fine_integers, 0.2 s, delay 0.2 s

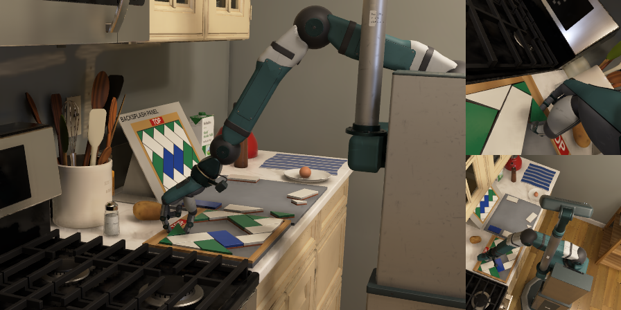R -75 618 36, 13 5 -99, -38 93 0, 15, tips 15 25 125, 16 67 125, 7 44 66. Base. Camera -1463 -21 540, 92 33 -20, 34 -94 3
-7505,61831,3617,-5761,29490,410,1539,1533,2505,12464,1576,6666,12515,667,4421,6591,0,0,0

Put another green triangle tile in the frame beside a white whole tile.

-7490,61864,3593,-5766,29496,411,1760,1546,2269,12464,1565,6874,12507,668,4423,6606,0,0,6
